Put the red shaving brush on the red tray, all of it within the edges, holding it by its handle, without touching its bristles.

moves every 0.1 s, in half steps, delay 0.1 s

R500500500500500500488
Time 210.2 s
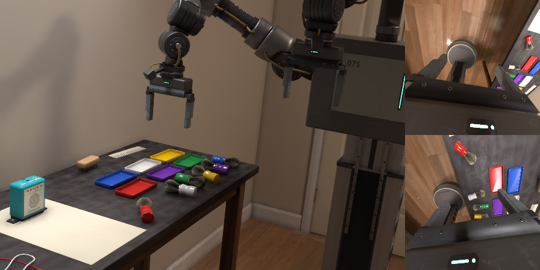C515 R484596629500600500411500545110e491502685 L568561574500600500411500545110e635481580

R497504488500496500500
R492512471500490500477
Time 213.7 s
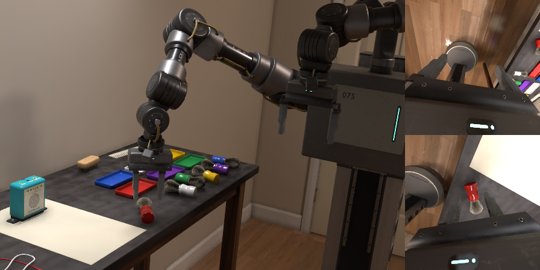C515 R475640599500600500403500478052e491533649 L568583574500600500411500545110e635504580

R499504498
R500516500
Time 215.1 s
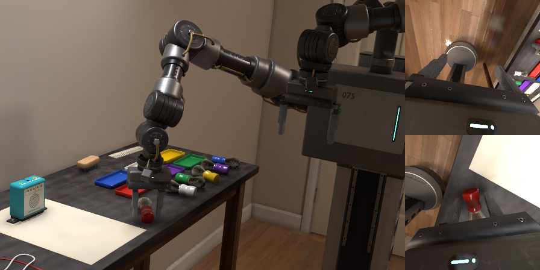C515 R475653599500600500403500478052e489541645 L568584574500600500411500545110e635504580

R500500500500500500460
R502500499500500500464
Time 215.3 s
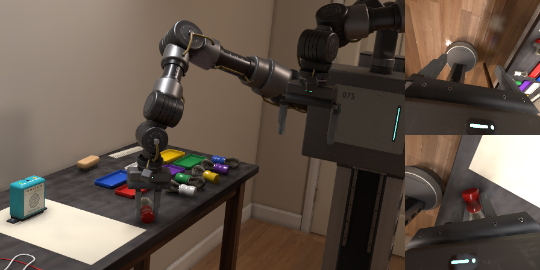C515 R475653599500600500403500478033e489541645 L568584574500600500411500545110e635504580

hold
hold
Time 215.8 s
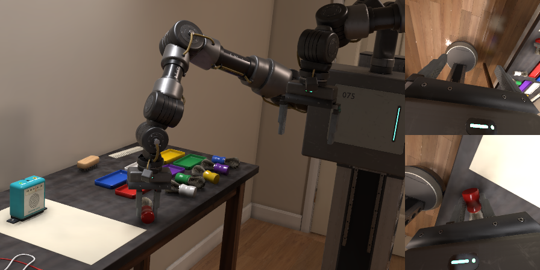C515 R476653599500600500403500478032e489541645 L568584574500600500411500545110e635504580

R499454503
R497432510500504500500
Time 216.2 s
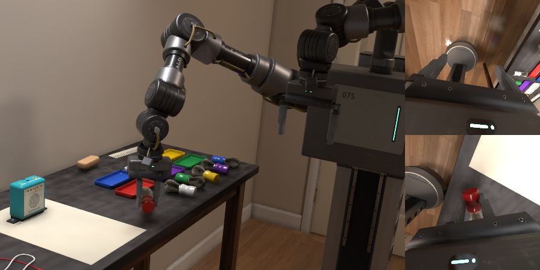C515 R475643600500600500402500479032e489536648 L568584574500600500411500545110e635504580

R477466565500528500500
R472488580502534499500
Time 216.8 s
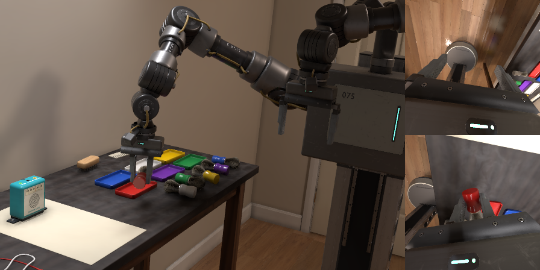C515 R468637622500600499401500513032e486533670 L568584574500600500411500545110e635504580

R472500585503536501500
R473506582500534500500
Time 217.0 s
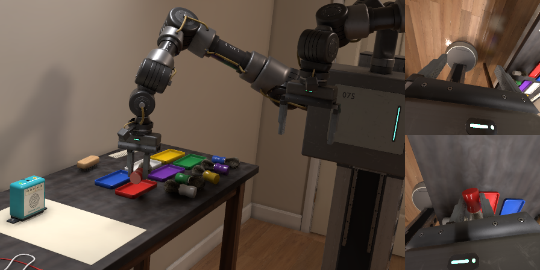C515 R465637631500600500403500525032e485534679 L568584574500600500411500545110e635504580

R474512575500532500500
R481526559500524500500
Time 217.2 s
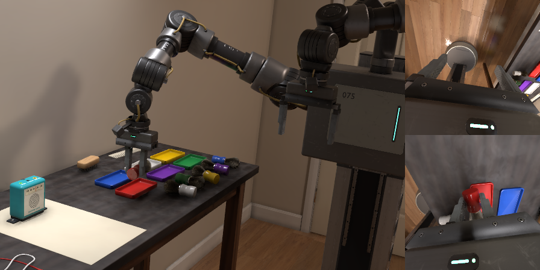C515 R462637639500600499407501537032e485537687 L568584574500600500411500545110e635504580

R487538542503514501500
R492542523
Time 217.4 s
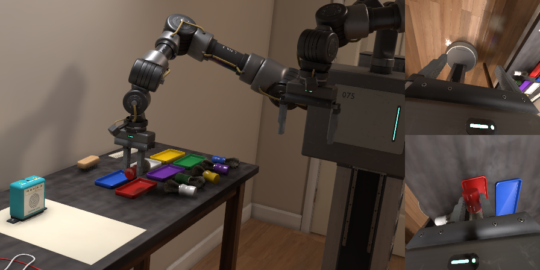C515 R460640645500600499410501544032e484540693 L568583574500600500411500545110e635504580

R497534508
R499520503500500500500
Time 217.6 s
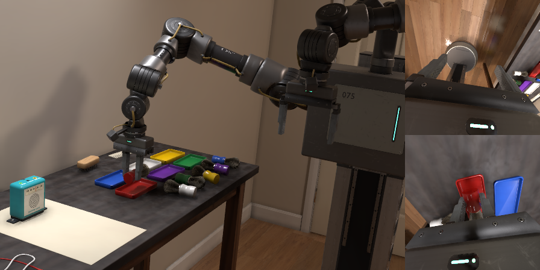C515 R459645646500600500411500545032e484543694 L568584574500600500411500545110e635504580

hold
hold
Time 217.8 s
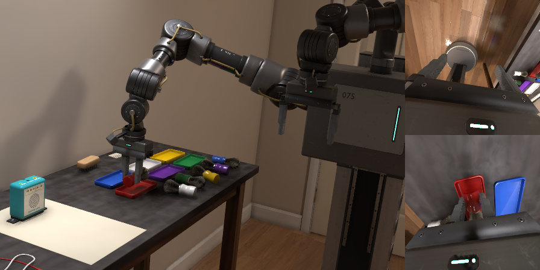C515 R459646647500600500411500545032e483544693 L568584573500600500411500545110e635504580

R502498499
hold
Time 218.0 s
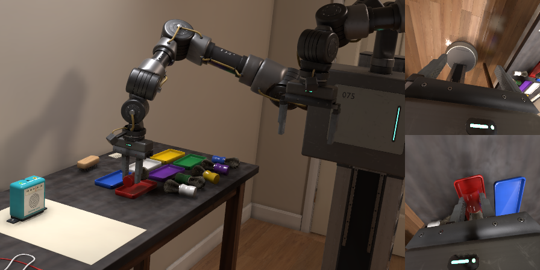C515 R459646647500600500411500545032e483544694 L568584574500600500411500545110e635504580

hold
R502506499
R502514499
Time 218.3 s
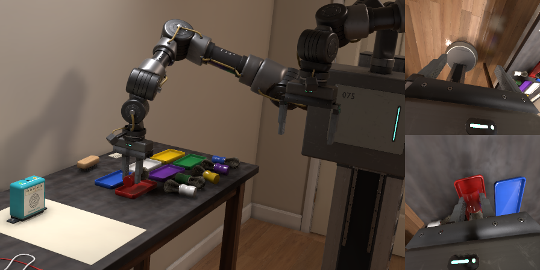C515 R459646647500600500411500545032e483544694 L568584574500600500411500545110e635504580

R500518500
R500518500
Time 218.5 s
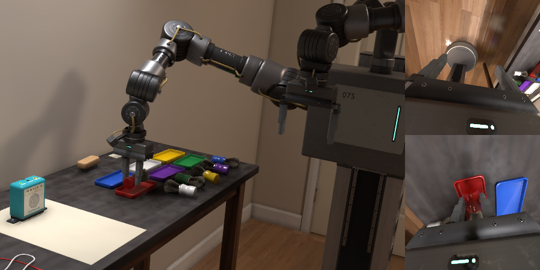C515 R460648647500600500411500545032e483545693 L568584574500600500411500545110e635504580

R500516500
R500512500
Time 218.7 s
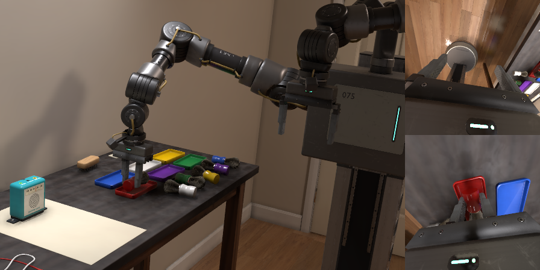C515 R459650647500600500411500545032e482546693 L568584574500600500411500545110e635504580

R500508500
R500506500
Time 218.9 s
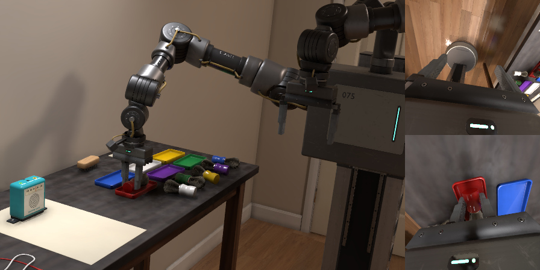C515 R459651647500600500411500545032e482546692 L568584574500600500411500545110e635504580

hold
hold
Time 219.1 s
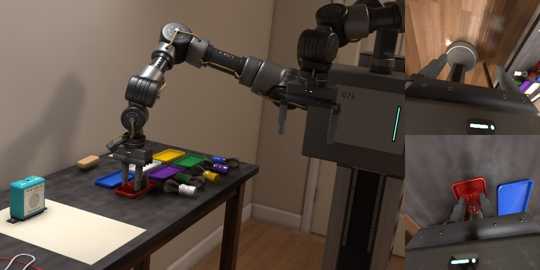C515 R459652647500600500411500545032e482547692 L568584574500600500411500545110e635504580

R500502500500500500510
R500502500500500500507
hold
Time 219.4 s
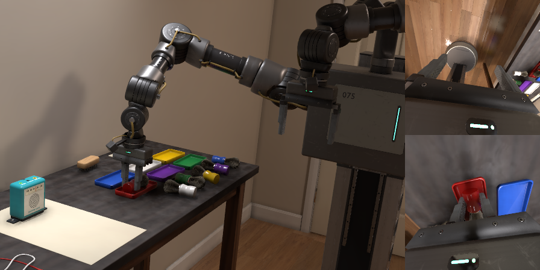C515 R459652647500600500411500545036e482547692 L568584574500600500411500545110e635504580

hold
R502498499
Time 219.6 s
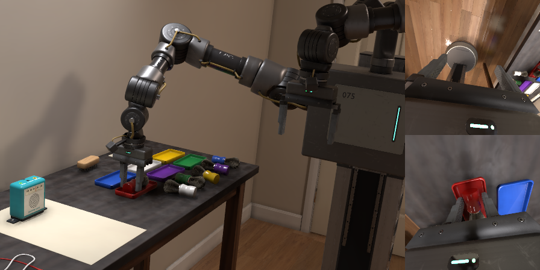C515 R459652647500600500411500545039e482547692 L568584574500600500411500545110e635504580

R502492499
R500484500
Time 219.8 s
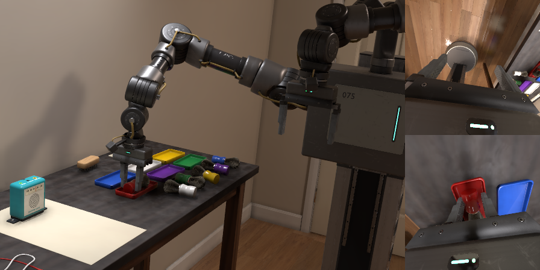C515 R459652647500600500411500545039e482547692 L568584574500600500411500545110e635504580

R500470500
R503458501
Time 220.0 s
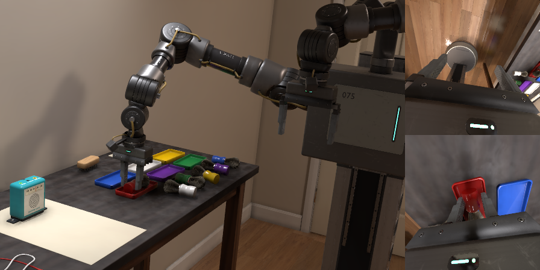C515 R459651646500600500411500545039e482546692 L568584574500600500411500545110e635504580

R503438501
R504424500
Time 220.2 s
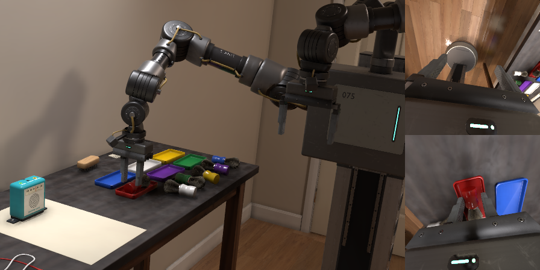C515 R459647647500600500411500545039e483544694 L568584574500600500411500545110e635504580

R511418500
R518422501500500500521
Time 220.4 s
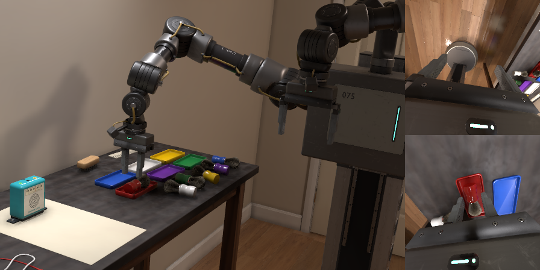C515 R460639647500600500411500545039e484541696 L568584574500600500411500545110e635504580

R522436502
R525454503502500499540
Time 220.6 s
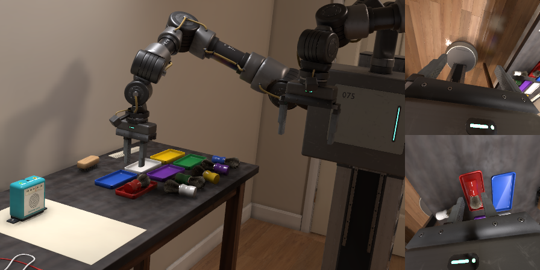C515 R461631647500600500411500545039e486537698 L568584574500600500411500545110e635504580

R519472503502500499538
R512484502
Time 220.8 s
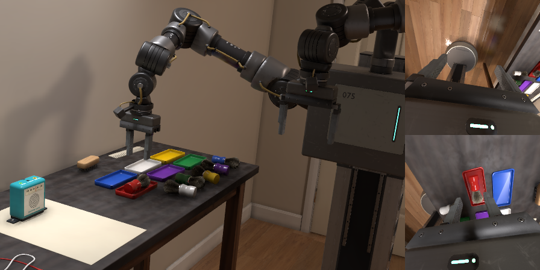C515 R464626647500600500411500545056e488534699 L568584574500600500411500545110e635504580

R507492501
hold
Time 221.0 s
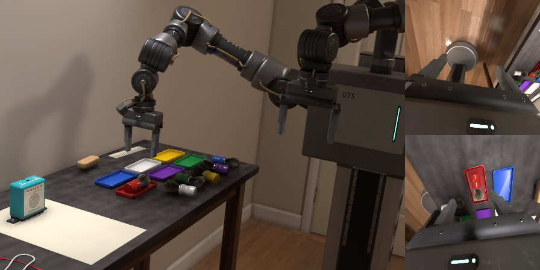C515 R465624647500600500411500545080e489533700 L568584574500600500411500545110e635504580

hold
hold
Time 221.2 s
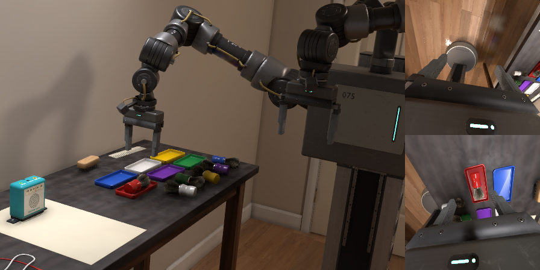C515 R465624647500600500411500545080e489533700 L568584574500600500411500545110e635504580

hold
hold
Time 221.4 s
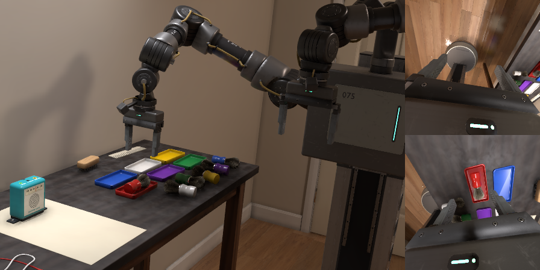C515 R465624647500600500411500545080e489533700 L568584574500600500411500545110e635504580

hold
hold
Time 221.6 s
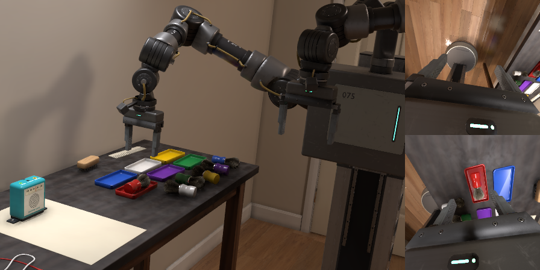C515 R465624647500600500411500545080e489533700 L568584574500600500411500545110e635504580

hold
hold
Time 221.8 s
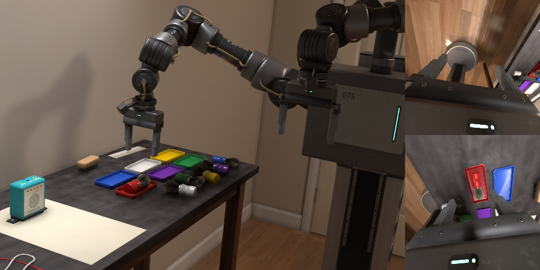C515 R465624647500600500411500545080e489533700 L568584574500600500411500545110e635504580

done
